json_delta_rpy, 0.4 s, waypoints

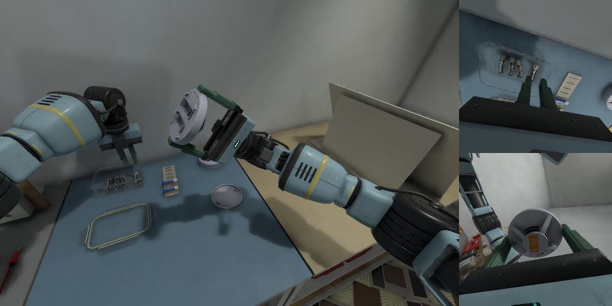R 513 73 320, -32 72 61, 26 -56 79, 99. L 681 329 78, 0 1 -100, 42 -91 -1, 17. Base. Camera 212 0 472, 79 0 -61, 0 -100 0

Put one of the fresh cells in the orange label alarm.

{"right": {"position": {"x": 0.1, "y": 0.2, "z": 0.0}, "grip": 0.81}, "left": {"position": {"x": -5.5, "y": -24.3, "z": 8.1}, "rotation": {"roll": 0.1, "pitch": 0.0, "yaw": 17.0}, "grip": 0.18}, "base": {"forward": -0.1, "left": -0.1, "turn_left": 0.0}}
